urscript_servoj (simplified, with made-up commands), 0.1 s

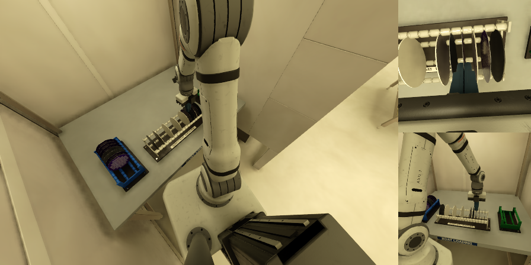R joints 10 17 123 0 41 -30, 475 -69 126, 0 1 -100, 34 -94 -1, 0. Torso joints 484. Camera -14 118 682, 48 -25 -84, -46 -89 0
servoj([0.1681, 0.2927, 2.1421, 0.0083, 0.7083, -0.5179])
rq_move(255)
set_torso([0.484])

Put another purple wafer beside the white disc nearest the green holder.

servoj([0.1675, 0.3047, 2.1467, 0.0076, 0.6918, -0.5174])
